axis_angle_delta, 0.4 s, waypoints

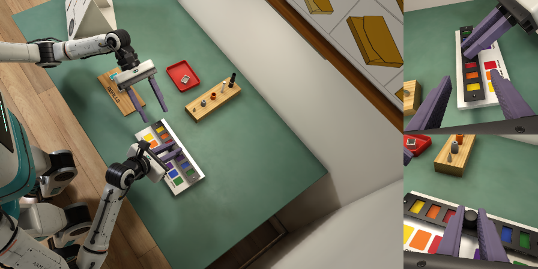R 561 -148 48, 75 31 -58, 38 -93 0, 21. L 537 -27 96, 15 -80 -58, -98 -19 0, 64. Camera 381 -543 1080, 25 36 -90, 91 -40 9

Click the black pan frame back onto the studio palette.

right position: 0.0 0.0 -1.8; rotation: -0.27 0.96 -0.04 0.8; gripper: 0.0
left position: 0.1 0.1 -0.1; rotation: 0.24 0.79 0.57 0.5
